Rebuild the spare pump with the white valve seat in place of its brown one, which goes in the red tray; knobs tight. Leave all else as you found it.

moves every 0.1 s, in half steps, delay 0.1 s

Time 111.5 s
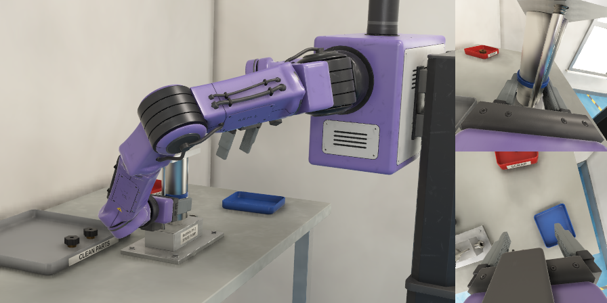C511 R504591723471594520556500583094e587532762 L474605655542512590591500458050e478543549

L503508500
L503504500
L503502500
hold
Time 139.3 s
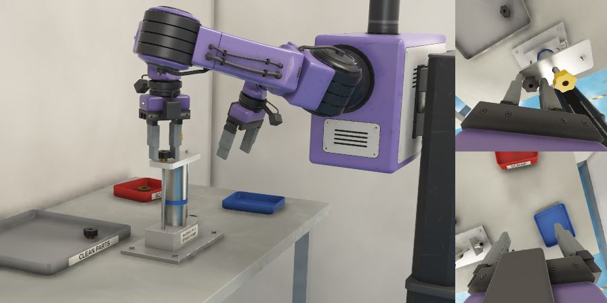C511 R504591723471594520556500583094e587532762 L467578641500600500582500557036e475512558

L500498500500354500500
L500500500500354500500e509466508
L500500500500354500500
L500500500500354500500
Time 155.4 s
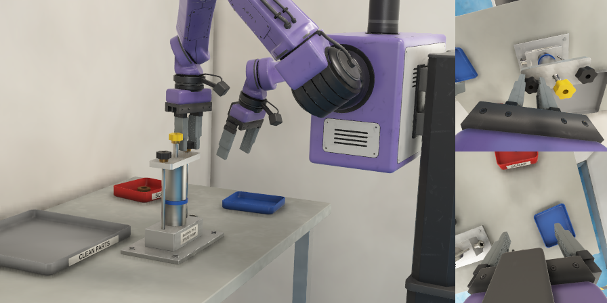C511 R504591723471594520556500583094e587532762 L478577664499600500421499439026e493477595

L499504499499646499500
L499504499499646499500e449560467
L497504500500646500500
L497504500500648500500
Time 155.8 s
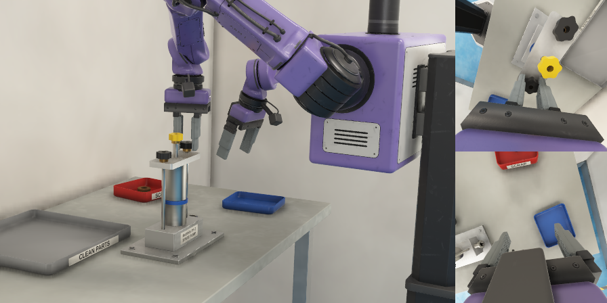C511 R504591723471594520556500583094e587532762 L478577664500600500403500523026e484486588

L499504501500648500500e464558481
L499504501500648500500
L499504501500648500500e470558486
L500504503500648500500
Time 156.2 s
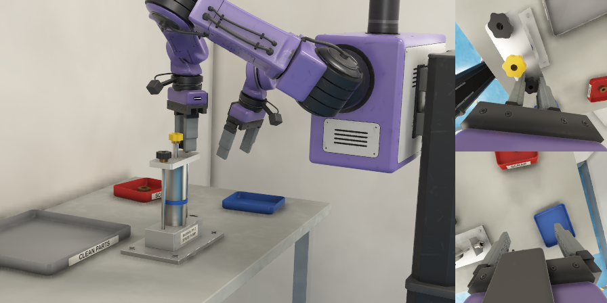C511 R504591723471594520556500583094e587532762 L477577664500600500457500590026e477496584

L500504503500648500500e477556493
L502504504500646500500
L502502504500646500500e481554494
L503502503500648500500
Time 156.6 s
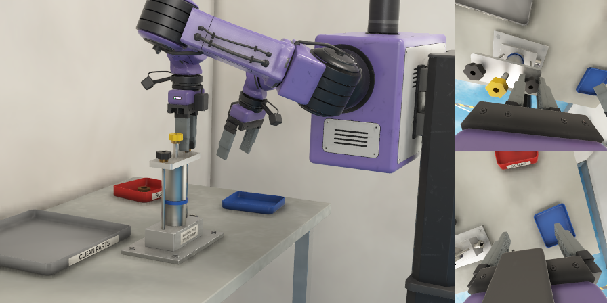C511 R504591723471594520556500583094e587532762 L477577665501600500534500594026e473505583

L503502503500648500500
L504502501501648501500e489548498
L504502501501646501500
L504502501500638500500e490552499
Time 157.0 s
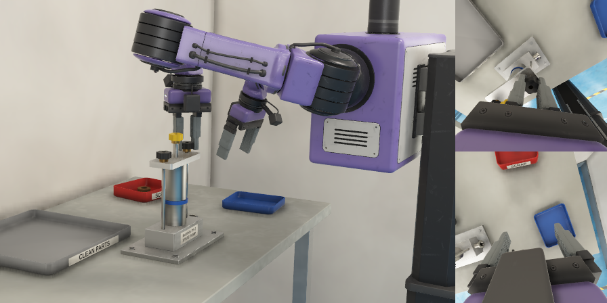C511 R504591723471594520556500583094e587532762 L478577665500600500598500521026e471513582

L503502500500598500500
L501502501500550500510
hold
L500502500
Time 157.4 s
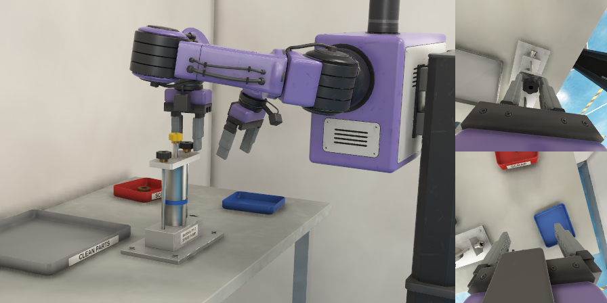C511 R504591723471594520556500583094e587532762 L478578665500600499595500468036e469520582

hold
hold
hold
hold
L500500497500452500500
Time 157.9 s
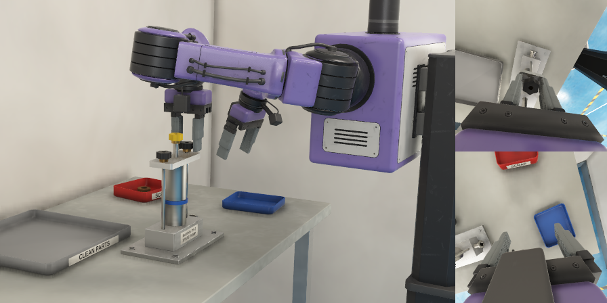C511 R504591723471594520556500583094e587532762 L478578665500600499595500468036e469520582

L498500496500402500500
L498498496501366501500e508456497
L500498497500356500500
L501498499500354500500e510458501
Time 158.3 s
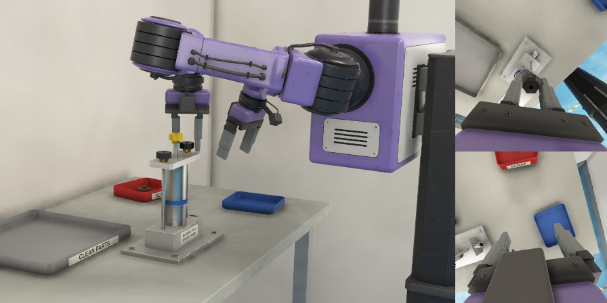C511 R504591723471594520556500583094e587532762 L478578665500600499600500503036e470515582

L500498500500354500500
L500500500500354500500
L500500500500354500500e517450508
L500498500500354500500
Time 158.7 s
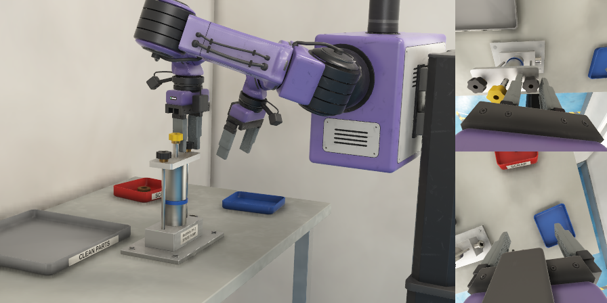C511 R504591723471594520556500583094e587532762 L478578665500600500560500580036e472507583

L500498500500354500500e520454510
L500498500500354500500
L500500500500356500500e525452514
L500500500500356500500
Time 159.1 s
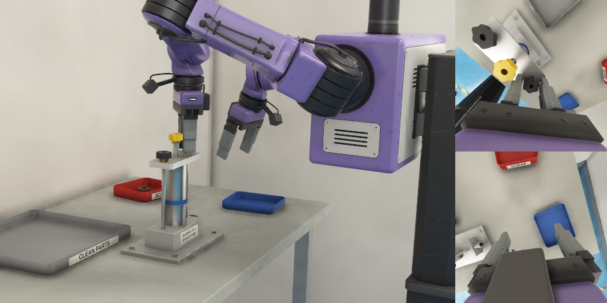C511 R504591723471594520556500583094e587532762 L478578665500600500464500593036e476498584

L501500499500356500500e531448520
L500498500500354500500
L500498500500354500500e540448525
L500498500500354500500
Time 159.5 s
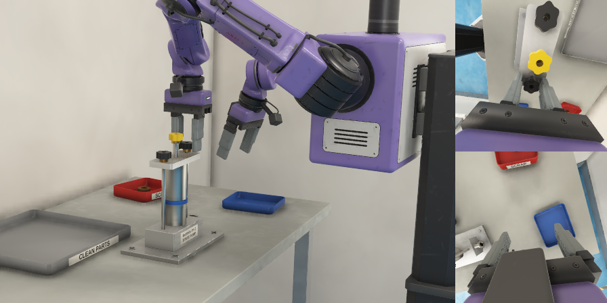C511 R504591723471594520556500583094e587531762 L478578665500600500409500541036e482488588

L500500500500354500500
L500500500500354500500e551452535
L500500500500356500500
L500498500500356500500
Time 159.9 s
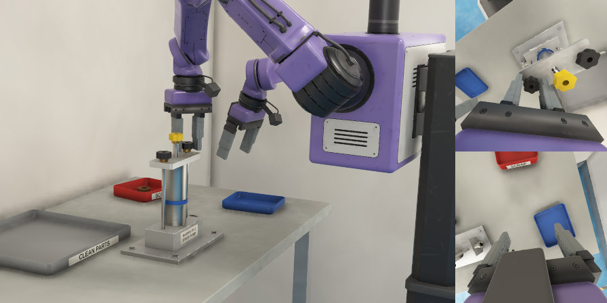C511 R504591723471594520556500583094e587532762 L478578665500600500411500454036e491479594

L499498499500356500500e562462542
L500498500500354500500
L501500499500354500500e562474542
L501500499500354500500
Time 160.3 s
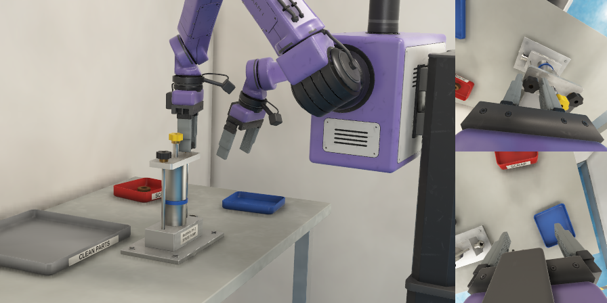C511 R504591723471594520556500583094e587532762 L478577665500600500492500400036e501472602

L500500500500356500500
L499500499500356500500e563488546
L500500500501364501500
L500498500500404500500
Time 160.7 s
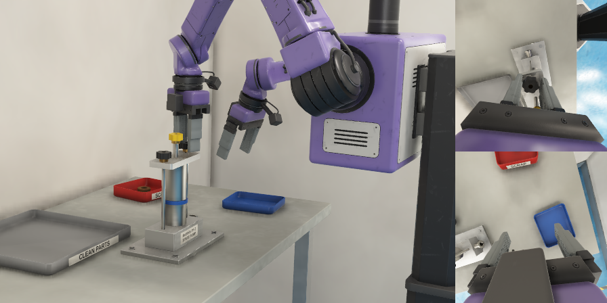C511 R504591723471594520556500583094e587532762 L478577665500600500573500432036e513469610

L500500500500452500464
hold
hold
hold
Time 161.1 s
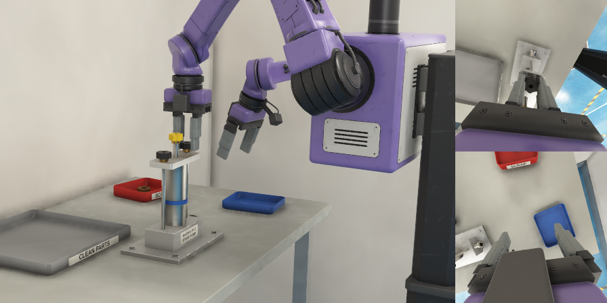C511 R504591723471594520556500583094e587532762 L478577665500600500595500468026e518468614

hold
hold
L501502499500550500500e476500481
L501502499500600500500
L501502499500636500500
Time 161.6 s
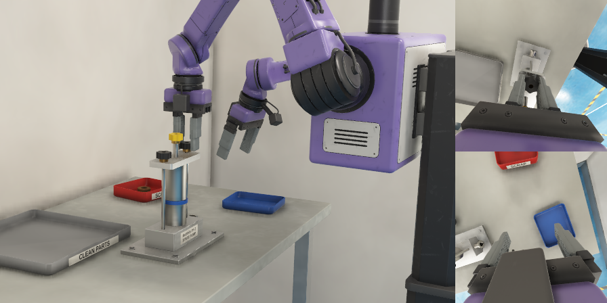C511 R504591723471594520556500583094e587532762 L478577665500600500592500462026e517468613

L501500499500646500500e434512451
L501500499500648500500
L501500499500648500500
L501500499500648500500e431530451
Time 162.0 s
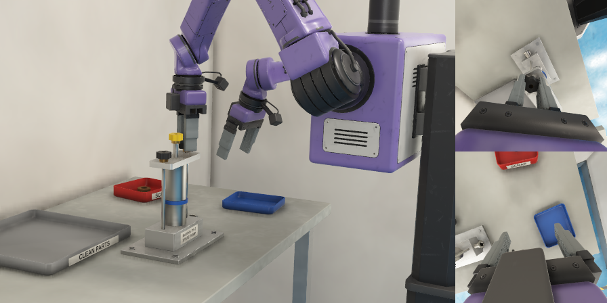C511 R504591723471594520556500583094e587532762 L478577665500600500532500405026e506470605

L500500500500646500500
L500500500500646500500
L500500500500646500500e438546458
L500500500500646500500
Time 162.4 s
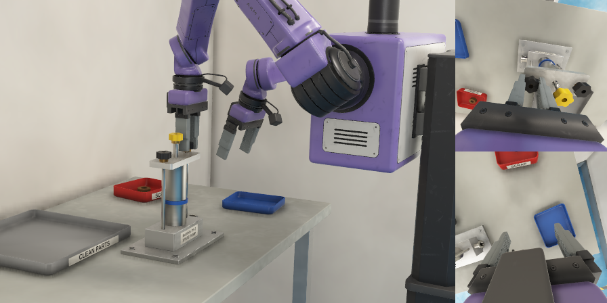C511 R504591723471594520556500583094e587532762 L478577665500600500455500411026e495475597

L500500500500646500500e443554462
L500500500500644500500
L501500501500644500500e452556470
L501500501500646500500
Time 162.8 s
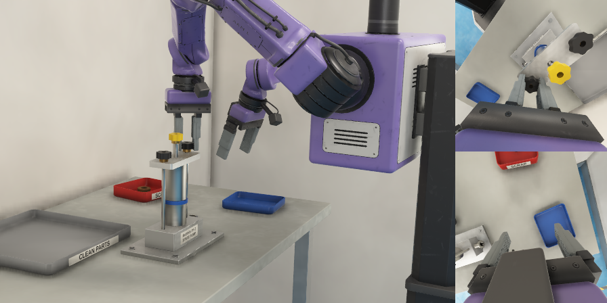C511 R504591723471594520556500583094e587532762 L478577664500600500400500491026e485484590

L501500501500646500500
L501500501500646500500e465556479
L501500501500644500500
L501500501500644500500
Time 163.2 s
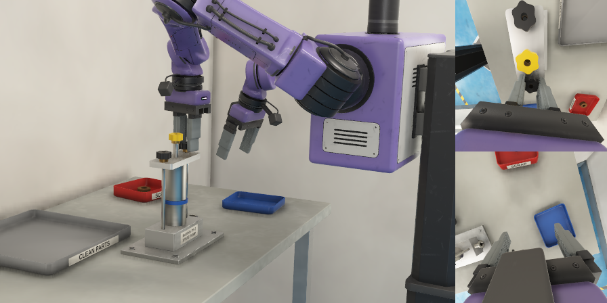C511 R504591723471594520556500583094e587532762 L478577665500600500431500572026e478494586

L503500500500646500500e477554487
L503500500500646500500
L503500500500646500500
L503500500500646500500e483550492
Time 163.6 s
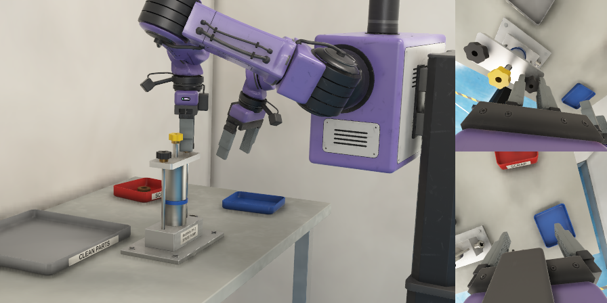C511 R504591723471594520556500583094e587532762 L478577665500600500513500599026e474503583

L501500499500646500500
L501500499500646500500e486552495
L501500499500646500500
L501500499500646500500e490548496
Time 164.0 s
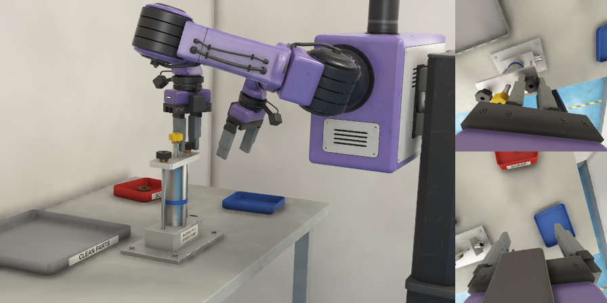C511 R504591723471594520556500583094e587532762 L478578665500600500586500552026e471512582

L501500499500638500500
L501498499500596500500
L501498499500548500510
hold
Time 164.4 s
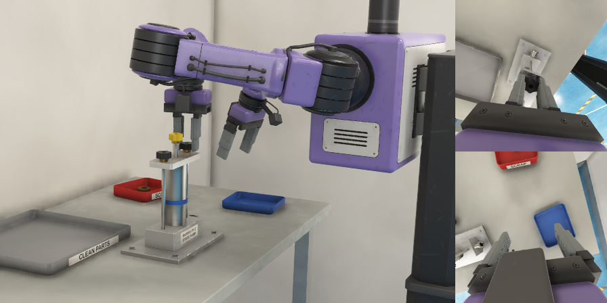C511 R504591723471594520556500583094e587532762 L478578665500600500596500473026e470519581

L500500500
hold
hold
L500500500
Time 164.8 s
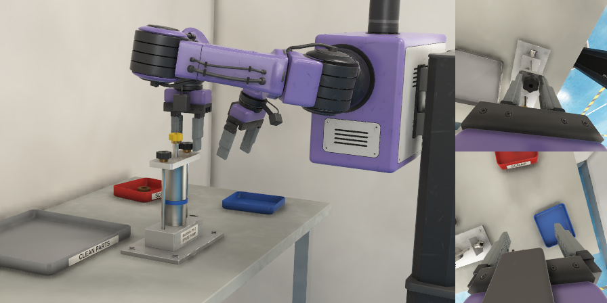C511 R504591723471594520556500583094e587532762 L478577665500600500595500467036e470519581

hold
hold
L501500499500450500500e501490499
L500500500500400500500
L500500500500366500500e507460501
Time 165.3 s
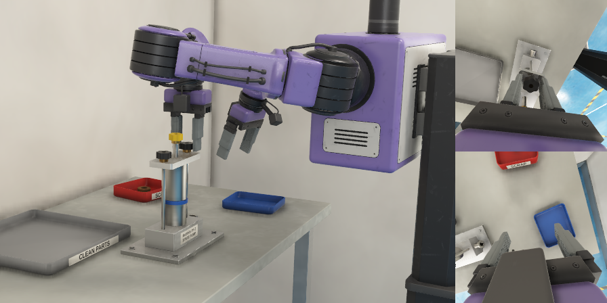C511 R504591723471594520556500583094e587532762 L478577665500600500595500469036e470519581

L500500500500356500500
L501500499500354500500e510458504
L500498500500354500500
L500498500500354500500
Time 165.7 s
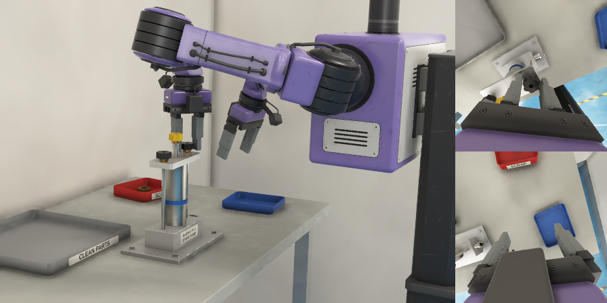C511 R504591723471594520556500583094e587532762 L478578665500600500583500556036e471511582

L500498500500354500500e516452506
L500500500500354500500
L500500500500356500500
L500500500500356500500e523450513
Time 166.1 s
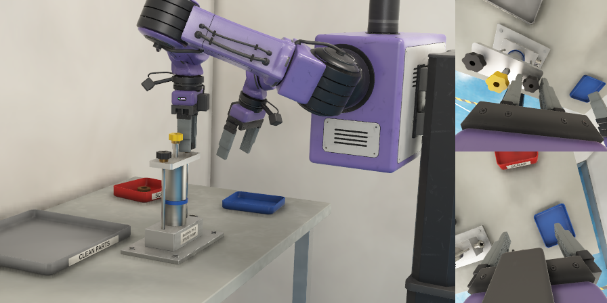C511 R504591723471594520556500583094e587532762 L478578665500600500508500600036e474503583

L500500500500354500500
L501500499500354500500e528452517
L500498500500354500500
L500498500500356500500e534448522
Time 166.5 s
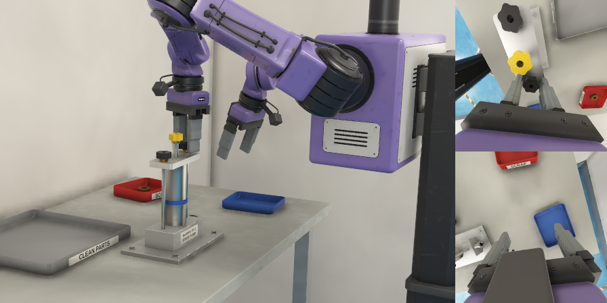C511 R504591723471594520556500583094e587532762 L478578665500600500427500568036e478493586

L500500500500354500500
L501500499500354500500e543450527
L501500499500354500500
L500500500500356500500
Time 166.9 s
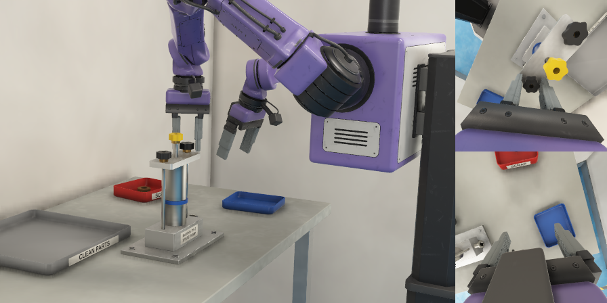C511 R504591723471594520556500583094e587532762 L478578665500600500400500497036e485484590

L500498500500356500500e554454538
L500498500500356500500
L500500500500354500500
L499500499500354500500e562468545
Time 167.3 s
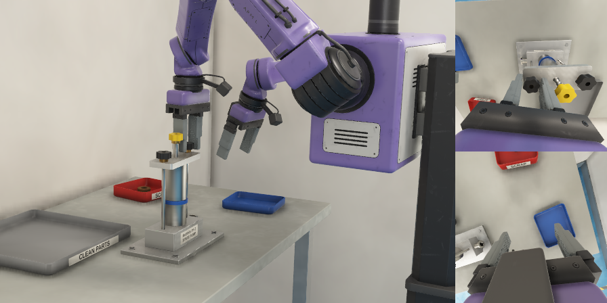C511 R504591723471594520556500583094e587532762 L478577665500600500449500414036e495476597

L500500500500354500500
L500500500501356501500
L500500500501356501500e562482545
L500500500500356500500
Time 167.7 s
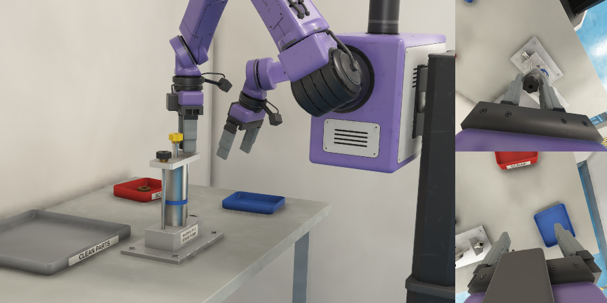C511 R504591723471594520556500583094e587532762 L478578665500600500536500407036e507470606

L500500500500364500500
L499500499500404500500
L499500499500452500464
hold
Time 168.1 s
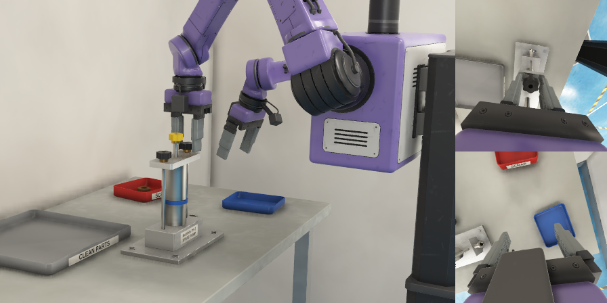C511 R504591723471594520556500583094e587532762 L478578665500600500592500462036e517469613

hold
L501500499
hold
hold
L501500499500550500500
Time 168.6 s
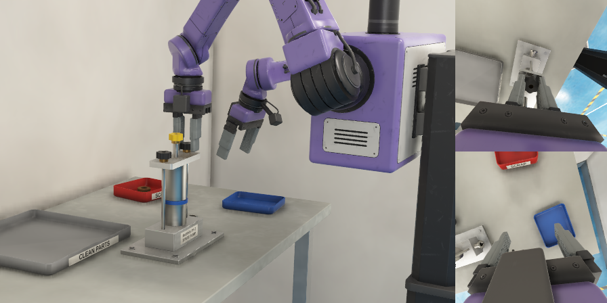C511 R504591723471594520556500583094e587532762 L478578665500600500595500468026e517469614

L501500499500600500500e454504464
L501500499500636500500
L501500499500644500500
L501500499500646500500e432518450
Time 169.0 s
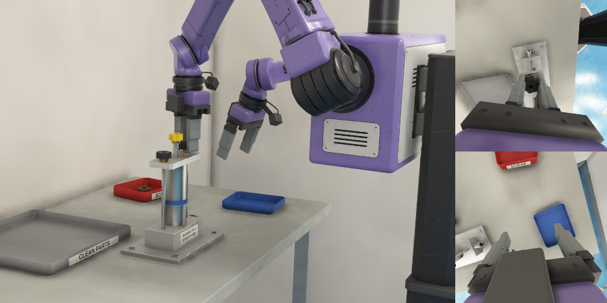C511 R504591723471594520556500583094e587532762 L478578665500600500561500421026e511469609

L501500499500646500500
L501500499500646500500
L501500499499646499500e434536454
L500498500499646499500
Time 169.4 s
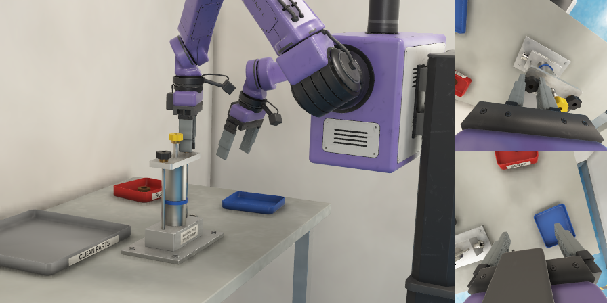C511 R504591723471594520556500583094e587532762 L478578665499600500476500403026e500473601

L500498500499646499500
L500498500500646500500e441550461
L500498500500646500500
L500498500500644500500e447556466
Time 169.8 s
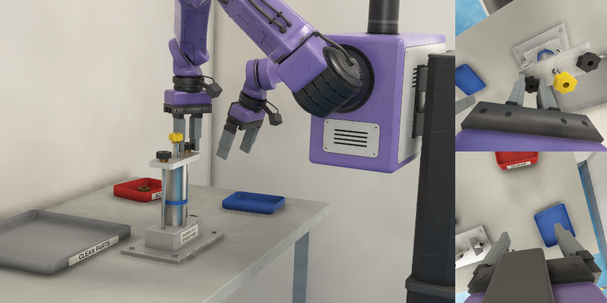C511 R504591723471594520556500583094e587532762 L478578665500600500409500458026e489480593

L501498501500644500500
L501498501500644500500e459556474
L501498501500646500500
L501498501500646500500e466556481
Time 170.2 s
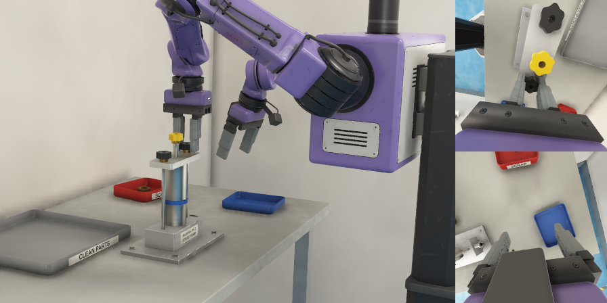C511 R504591723471594520556500583094e587532762 L478578665500600500411500545026e481490587

L501498501500646500500
L501498501500644500500e472554486
L503498500500644500500
L503498500500644500500e479550487
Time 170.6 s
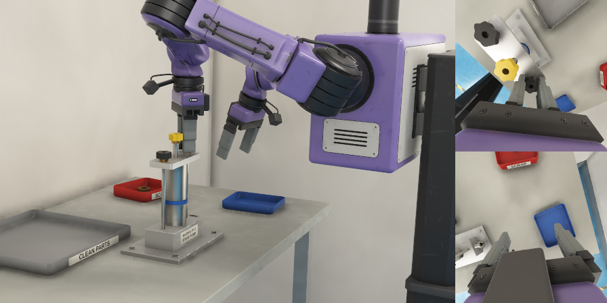C511 R504591723471594520556500583094e587532762 L478578665500600500469500595026e475499584

L503498500500646500500
L501498499500646500500e484550494
L501498499500646500500
L501498499500646500500e487550494
